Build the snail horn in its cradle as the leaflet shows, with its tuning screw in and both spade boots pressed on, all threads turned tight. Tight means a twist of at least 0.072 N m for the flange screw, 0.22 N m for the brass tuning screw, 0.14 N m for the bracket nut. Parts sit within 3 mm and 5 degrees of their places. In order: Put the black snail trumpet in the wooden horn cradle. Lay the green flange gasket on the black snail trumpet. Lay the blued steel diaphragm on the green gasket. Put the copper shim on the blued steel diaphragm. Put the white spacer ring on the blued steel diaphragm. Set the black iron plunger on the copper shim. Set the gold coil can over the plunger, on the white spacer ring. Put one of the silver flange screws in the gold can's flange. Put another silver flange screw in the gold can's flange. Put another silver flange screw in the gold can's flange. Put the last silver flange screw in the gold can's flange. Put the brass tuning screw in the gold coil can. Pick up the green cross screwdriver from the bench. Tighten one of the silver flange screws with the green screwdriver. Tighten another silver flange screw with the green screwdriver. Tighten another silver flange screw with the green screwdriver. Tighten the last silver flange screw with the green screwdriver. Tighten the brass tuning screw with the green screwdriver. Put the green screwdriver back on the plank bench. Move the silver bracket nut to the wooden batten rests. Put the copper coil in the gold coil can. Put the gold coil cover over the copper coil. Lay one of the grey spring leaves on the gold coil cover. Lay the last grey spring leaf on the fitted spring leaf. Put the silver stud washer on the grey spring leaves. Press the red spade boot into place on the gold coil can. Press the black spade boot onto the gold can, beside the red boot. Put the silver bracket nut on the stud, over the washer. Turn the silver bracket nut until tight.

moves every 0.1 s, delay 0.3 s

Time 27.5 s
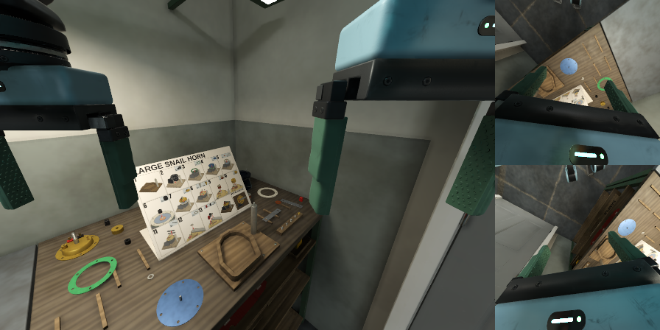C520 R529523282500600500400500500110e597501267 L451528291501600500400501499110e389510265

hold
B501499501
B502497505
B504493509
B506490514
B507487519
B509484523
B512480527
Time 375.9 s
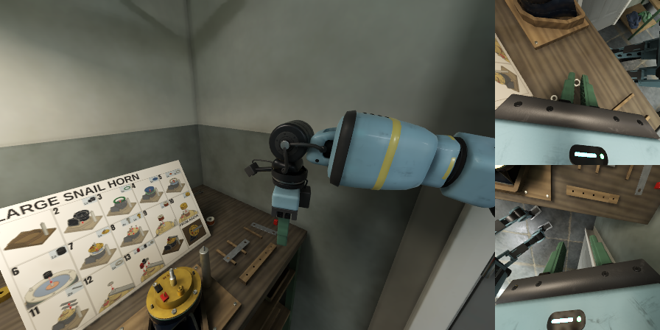C520 R519574331500600500528500596046e584525288 L418602277571570508511500401012e354559199

L506517501
L501510501
hold
hold
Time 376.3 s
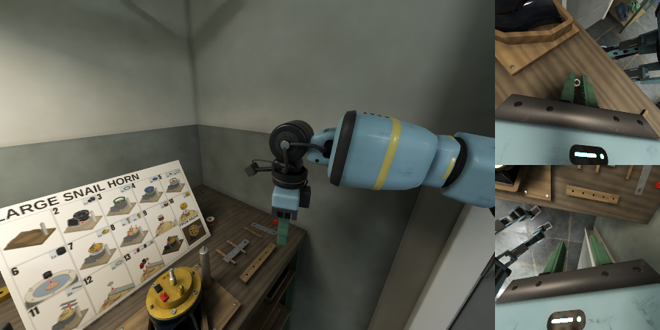C520 R519574331500600500528500596046e583525288 L432611278571570500500500400012e353557213

L499500500
hold
L500503500500500499500
L500505500
L500506500
L500505500
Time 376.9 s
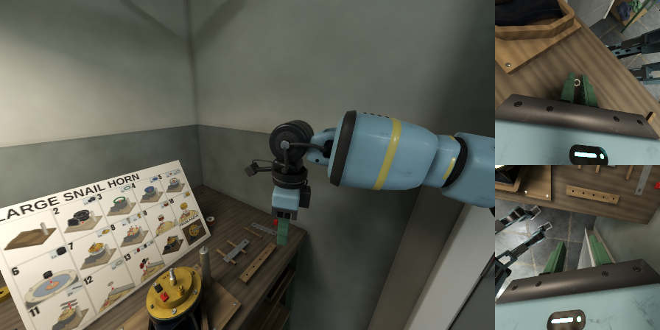C520 R519574331500600500528500596046e584525288 L432614278571570501501500400012e353557214

L500503500
L500500500
hold
hold
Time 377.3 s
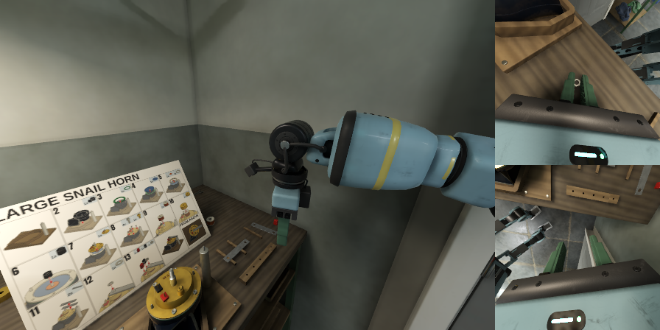C520 R519574331500600500528500596046e584525288 L432616278572569501501500400012e353557215

hold
hold
hold
L500500500500500500510
L499500500500500500508
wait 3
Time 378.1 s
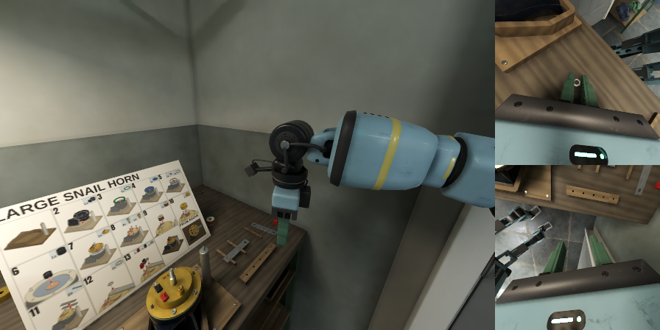C520 R519574331500600500528500596046e584525288 L432616278572570501501500400019e353557214

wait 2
L500492500500500501500
L499482501500500504500
L495475505500501515500
L490473511500501526500
L485473520500500532500
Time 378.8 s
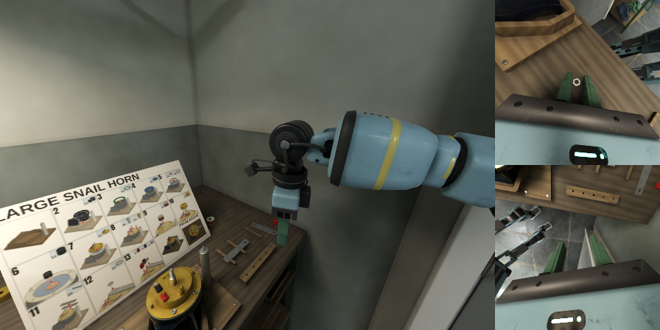C520 R519574331500600500528500596046e584525288 L432615278572570501501500400020e353557214

L482476526500500533500
L481480528500500531500
L483484526501500528500e515480546
L487488520501500521500
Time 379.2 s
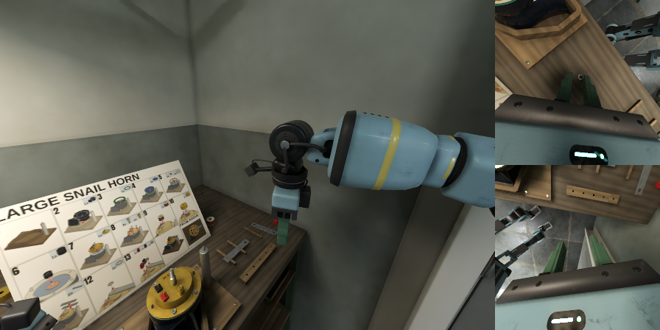C520 R519574331500600500528500596046e583525288 L428603282545589500500500400020e354554223

L491492513500500514500
L495497506500500507500
L499499502500500503500
L500500500
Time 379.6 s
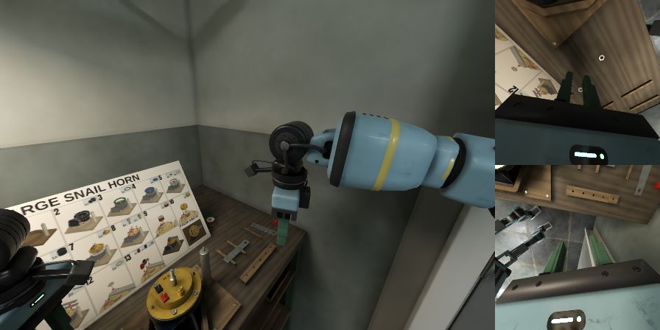C520 R519575331499600500528500596046e583525288 L420597293507600500501500400020e359547242

hold
hold
B501499506
B503496516
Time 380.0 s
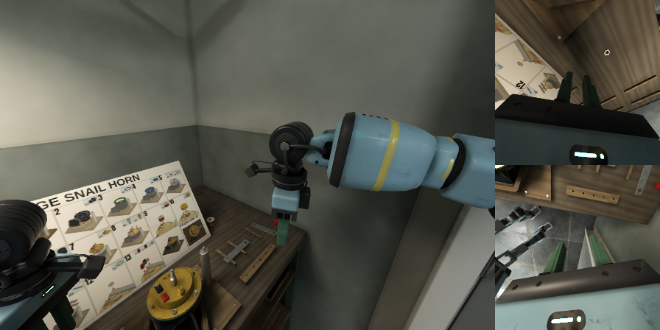C520 R519575331500600500528500596046e584525289 L419596294500600500501500400020e360546246

B505493529
B507490540
B508488550
B510486558
B511485565
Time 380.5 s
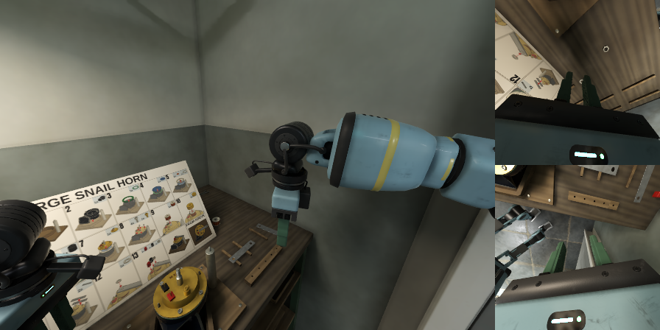C520 R519575331500600500528500596046e584525289 L419596294500600500501500400020e360546246

B512483571
B513482575
B514482578
B514482578
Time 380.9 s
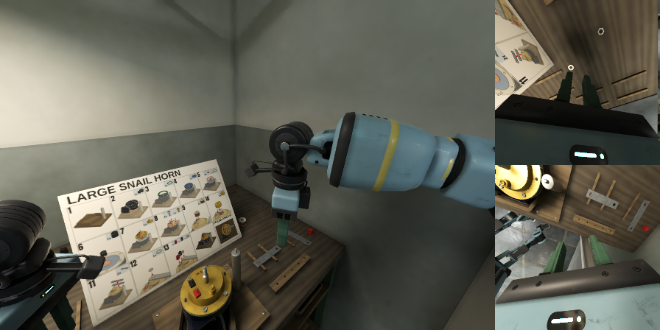C520 R519575331500600500528500596046e584525289 L419596294500600500501500400020e360546246

B514482577
B513483573
B512485567
B510486561
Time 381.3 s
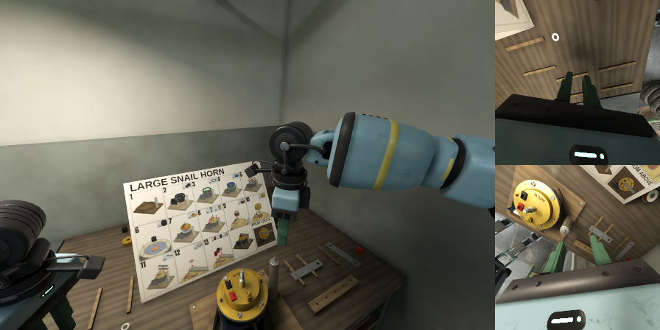C520 R519575331500600500528500596046e583525289 L419596294500600500501500400020e360546245

B509488552
B507490543
B505492532
B503495520
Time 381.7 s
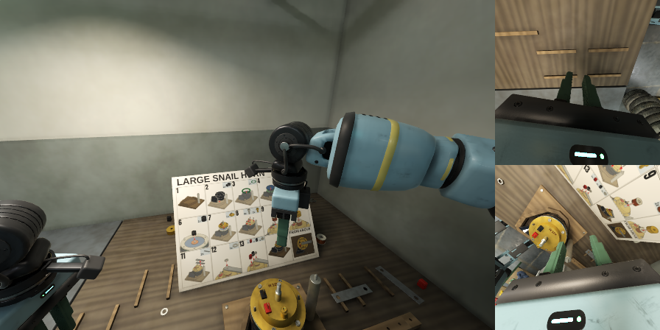C520 R519575331500600500528500596046e583525288 L419596294500600500501500400020e360546245

B502498509
hold
hold
hold
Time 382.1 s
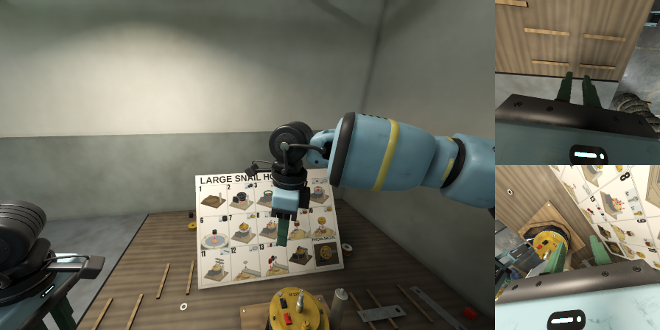C520 R519575331500600500528500596046e583525288 L419596294500600500501500400020e360546245

hold
R511501491500511499497
R523502482499523498497
R537503475498535497500
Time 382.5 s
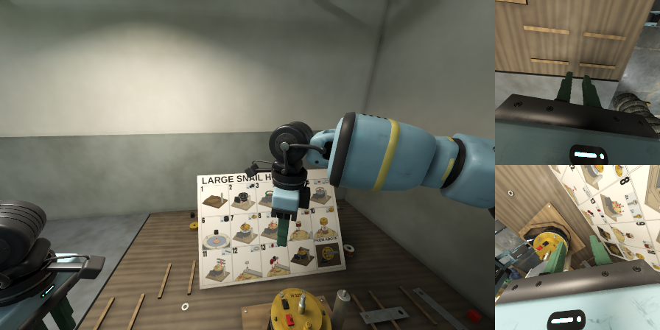C520 R519575331500600500528500596046e584525288 L419596294500600500501500400020e360546245

R546505471497542497500
R552506472496546497500e545496474
R555508476495548497500e543498472
R557509485495549498500e542504471
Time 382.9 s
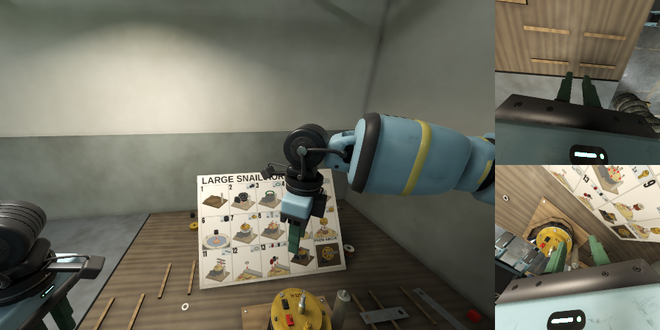C520 R529576325502600499556500583043e593523285 L419596294500600500501500400020e360546245

R557510495495549499500e538510473
R554512509494548500500e528512480
R549514523494547501500e516512490
R540517537495548501500e505513501
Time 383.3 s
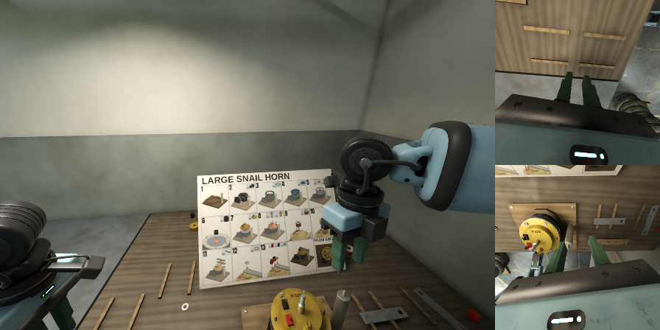C520 R552579315502600491597500526043e612523273 L419596294500600500501500400020e360546246

R531518546496548502500e494510511
R521519552496548503500
R514519555497547503500
R508520554498544504500
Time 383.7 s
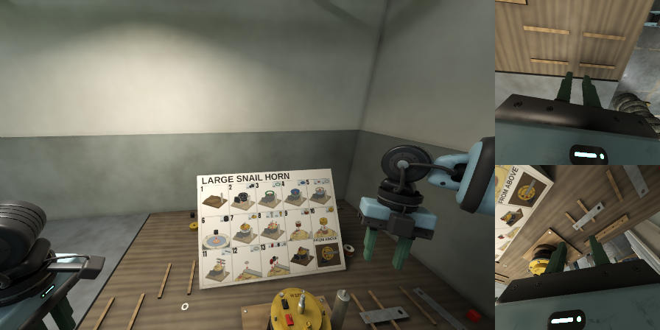C520 R573585324492598485589501455043e620529268 L419596294500600500501500400020e360546246

R504522550499541504500
R500524542500536503500
R498524534500532503500
R498521523501524502500
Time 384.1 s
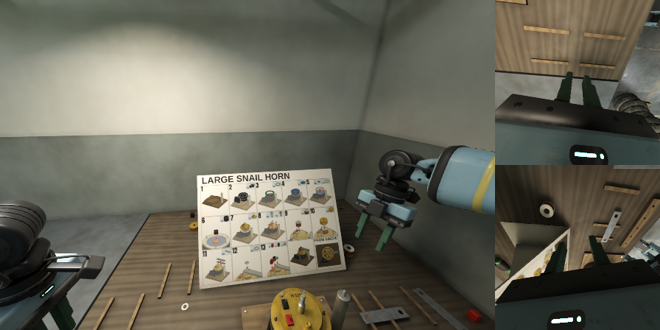C520 R580593346477597490539500408043e612535277 L419596294500600500501500400020e360546245

R498516512501516501500
R498509505501508501500
hold
hold
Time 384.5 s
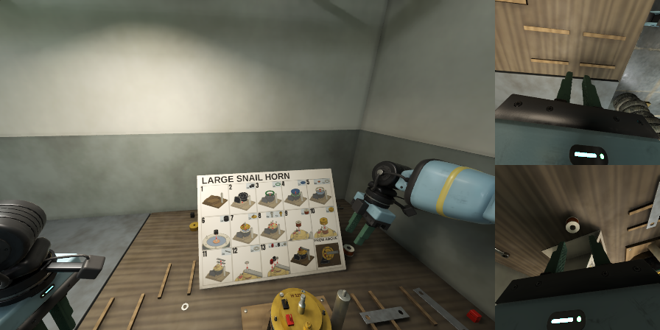C520 R581603360471596501493499400043e606542284 L419596294500600500501500400020e360546245

R500500500
R500501500500499500500
R500508499500491500500
R499515499500483500500
R499519500500482500500
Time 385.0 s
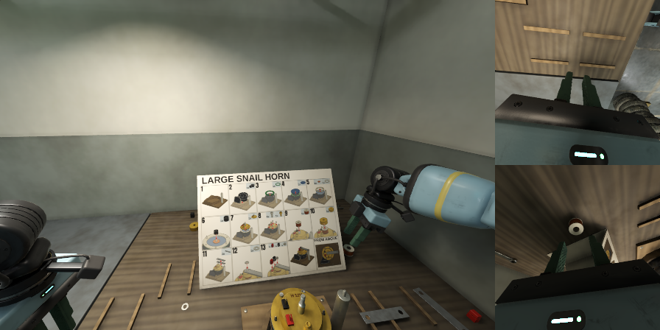C520 R580605362471596504486500401043e606543284 L419596294500600500501500400020e360546245

R500519499500486500500
R500515499500492500500
R500508500501498500481
R500503500
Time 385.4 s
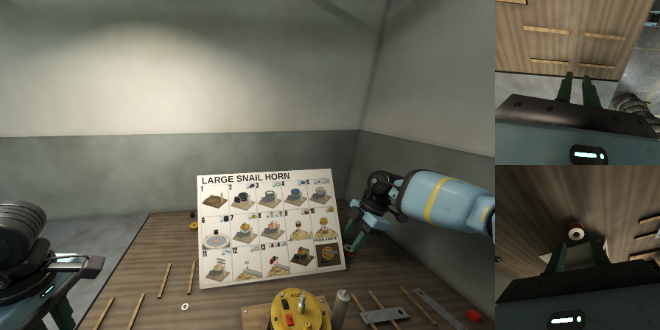C520 R580611362470595498505500400043e602547286 L419596294500600500501500400020e360546245

R500501500500500499500
hold
R500500500500500500500
R500500500500500500494
